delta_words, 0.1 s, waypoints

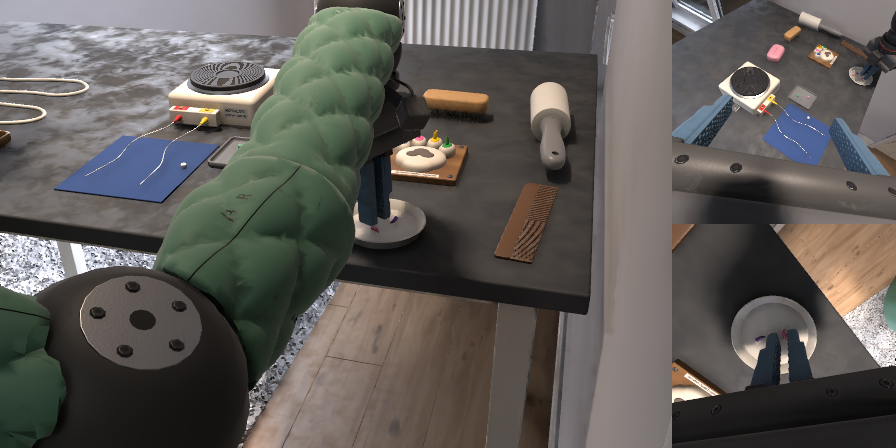R 27 414 731, 5 100 -6, -72 0 -69, 10. L -374 174 973, 81 56 17, 15 8 -99, 110. Camera 444, -2 51 86, 100 4 0

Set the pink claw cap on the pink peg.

R left 1 up 4 tipaway 13 tipleft 13 close 1 L right 1 tipaway 0
